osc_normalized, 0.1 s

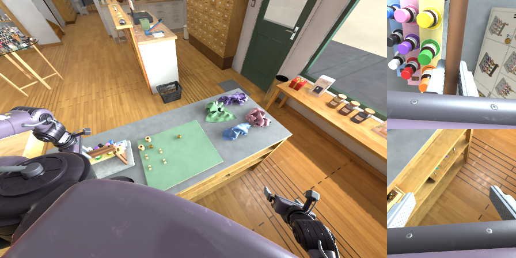R 370 -259 233, 64 0 -77, 1 -100 0, 110. L 166 637 240, 2 -1 -100, -64 -76 0, 17. Base. Camera 121 33 835, 56 25 -79, 41 -91 0

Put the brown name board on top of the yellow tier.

[0.000, 0.000, 0.000, 0.000, 0.000, 0.000, -1.00, 0.000, -0.002, -0.007, -0.005, -0.006, 0.000, 1.00, 0.000, 0.000, 0.000]
